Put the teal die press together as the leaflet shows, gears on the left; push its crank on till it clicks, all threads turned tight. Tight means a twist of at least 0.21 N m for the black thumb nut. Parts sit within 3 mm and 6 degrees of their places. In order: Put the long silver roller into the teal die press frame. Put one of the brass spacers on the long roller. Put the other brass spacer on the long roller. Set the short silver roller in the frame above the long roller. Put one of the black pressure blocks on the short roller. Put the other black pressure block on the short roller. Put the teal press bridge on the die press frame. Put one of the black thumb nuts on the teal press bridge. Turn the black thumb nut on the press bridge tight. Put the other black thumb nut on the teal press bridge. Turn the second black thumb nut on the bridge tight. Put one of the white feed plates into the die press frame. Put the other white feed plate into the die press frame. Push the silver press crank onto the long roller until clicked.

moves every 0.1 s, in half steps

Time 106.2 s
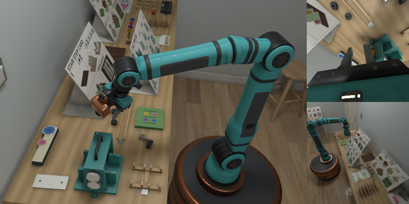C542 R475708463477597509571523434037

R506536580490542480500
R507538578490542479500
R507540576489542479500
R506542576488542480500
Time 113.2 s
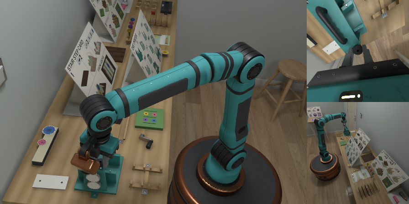C542 R472705400500600500593500462027

hold
hold
R502498504
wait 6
R501502502
R502506504499500498500
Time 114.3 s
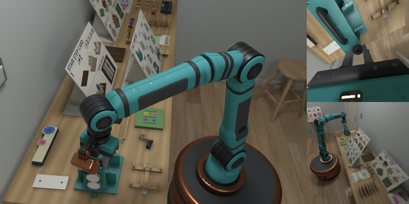C542 R472705400500600500593500462027

R500508504
R502508504
R501508502
R503508501
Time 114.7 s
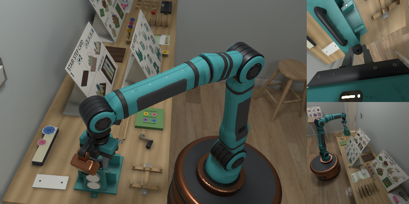C542 R472707400501600500593499462027

R501508502
R501508502
R501506502
hold
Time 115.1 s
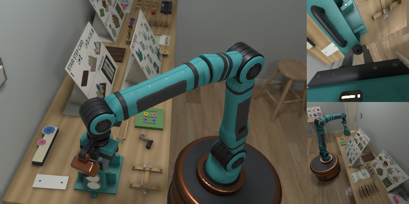C542 R472708400501600500593499462027

hold
R501502502500544500500
R501502502500588500500
R501502502500622500500
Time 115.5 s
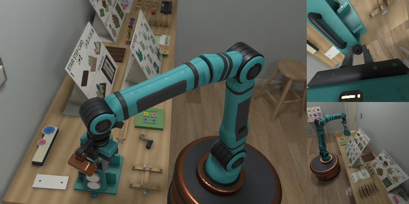C542 R472708400501600500587499452027

R501502502500632500500
R501502501500634500500
R502502501500634500500
R502502501500634500500
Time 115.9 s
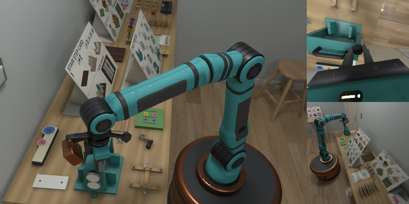C542 R472708400500600499520499402027

R502502502500634498500
R502502502500636498500
R502502502502636498500
R501502502502636499500
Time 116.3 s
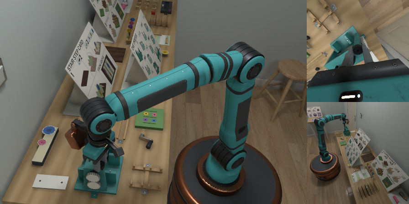C542 R472708400500600499445499417027

R501502502502634499500
R501502501501634499500
R502502501501634498500
R502502501501634498500
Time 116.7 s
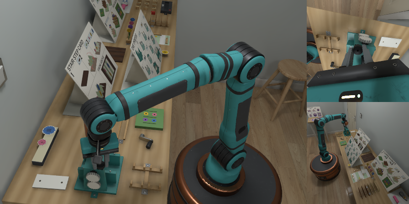C542 R472708400500600500402500480027

R502502500500634498500
R502502500500634498500
R500502502500628498500
R501502502499592498500
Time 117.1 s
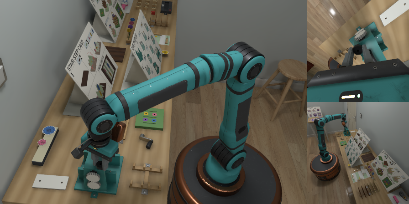C542 R472708400500600500412500547027

R501502502499550498500
hold
hold
hold
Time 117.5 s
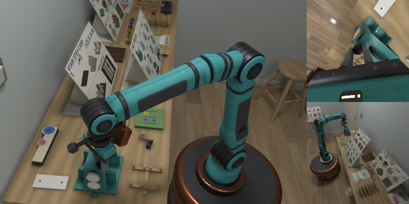C542 R472708400500600500430500571027

hold
R501502501499500499510
R501502501499500499509
hold
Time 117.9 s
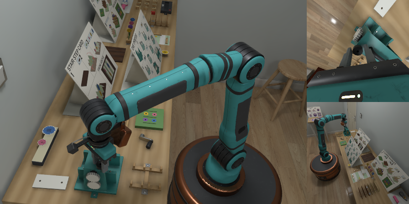C542 R472709400500600500430500571036

R501496501
R501496501500476500500
R501496501500432500500
R501496501500392500500
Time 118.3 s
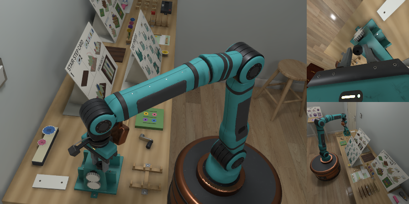C542 R472709400501600500416501555036

R501496502498370501500
R501498502498362501500
R502498501499360502500
R502498502500360502500
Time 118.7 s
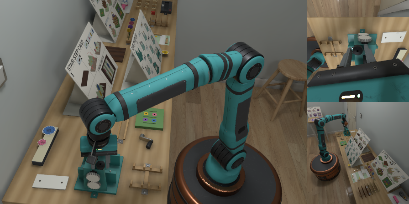C542 R472709400501600499403500477036

R502496500500360502500
R502496501500360500500
R502498501499360502500
R501498501499362501500
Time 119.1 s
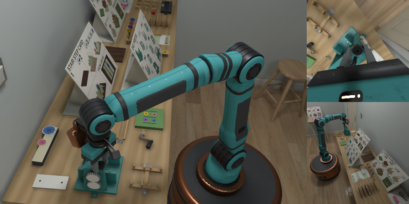C542 R472709400501600500451500413036

R502498503498362501500
R502496504498362501500
R500496502500360500500
R502496502500360502500
